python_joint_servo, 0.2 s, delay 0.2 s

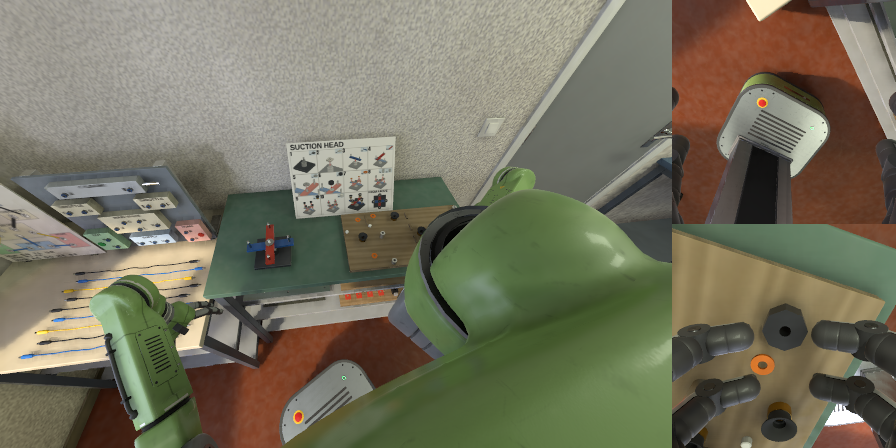R joints 77 23 51 22 139 120 -108, 204 -728 62, 0 2 -100, -99 17 0, 31, tips 18 -24 131, 18 23 131, -18 23 130, -18 -23 131. L joints -1 -33 79 64 125 142 -116, 435 189 70, 0 0 -100, 48 -88 0, 126, tips 18 74 147, 18 -74 147, -18 -74 147, -18 74 147. Torso joints 746. Base. Head -35 52. Camera 93 -47 736, 51 -35 -79, -57 -82 0
right.servo_j([1.343, 0.408, 0.887, 0.390, 2.432, 2.096, -1.891])
right.gripper.move(0.031)
right.move_thumb(0.018, -0.024, 0.131)
right.move_index(0.018, 0.023, 0.131)
right.move_middle(-0.018, 0.023, 0.130)
right.move_ring(-0.018, -0.023, 0.131)
left.servo_j([-0.017, -0.575, 1.384, 1.110, 2.174, 2.481, -2.022])
left.gripper.move(0.126)
left.move_thumb(0.018, 0.074, 0.147)
left.move_index(0.018, -0.074, 0.147)
left.move_middle(-0.018, -0.074, 0.147)
left.move_ring(-0.018, 0.074, 0.147)
torso.move(0.746)
base.move(0.000, 0.000, 0.000)
head.move(-0.610, 0.901)

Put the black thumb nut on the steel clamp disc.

right.servo_j([1.348, 0.418, 0.867, 0.395, 2.443, 2.073, -1.883])
right.move_thumb(0.018, -0.023, 0.131)
right.move_middle(-0.018, 0.023, 0.131)
right.move_ring(-0.018, -0.024, 0.131)
left.servo_j([-0.018, -0.575, 1.384, 1.110, 2.172, 2.481, -2.022])
